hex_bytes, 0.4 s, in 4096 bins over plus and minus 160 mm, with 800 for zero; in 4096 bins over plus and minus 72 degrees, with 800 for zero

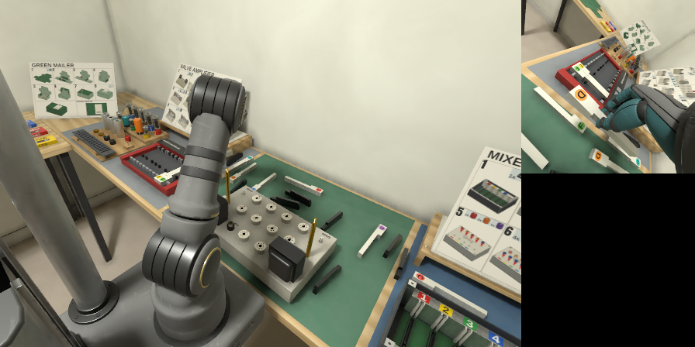R -150 470 783, 1 100 -1, -74 1 67, 7, tips 13 29 106, 18 49 106, 3 48 106. Base. Camera 610, 3 56 83, 100 -5 0

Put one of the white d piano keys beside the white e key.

9FFD9E8198068057A6FFF800800800800800800800800800800800800
